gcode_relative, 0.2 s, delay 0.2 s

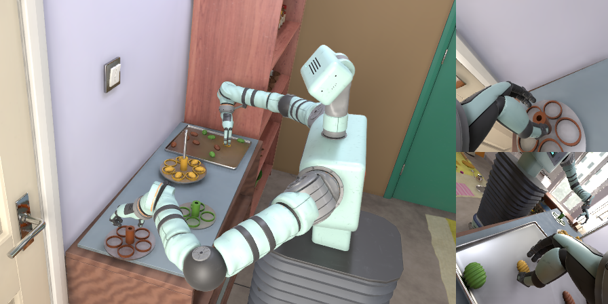R 444 -484 44, -9 -1 -100, -22 98 1, 32, tips 13 17 105, 18 62 105, 3 62 106. L 551 208 86, 7 -36 -93, -98 -21 0, 45, tips 13 -10 104, 18 -68 106, 4 -68 105. Base. Camera 94 1142 948, 18 -85 -50, -95 -27 12

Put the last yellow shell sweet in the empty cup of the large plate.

T1 G91 G1 X0.0 Y0.8 Z-2.6 A0.0 B0.0 C0.0 S17.9
T1 M100 (thumb) 0.0 1.3 0.0
T1 M100 (index) 0.0 -3.1 0.0
T1 M100 (middle) 0.0 -3.2 0.0
T2 G91 G1 X0.0 Y0.0 Z0.0 A0.0 B0.0 C0.0 S45.3
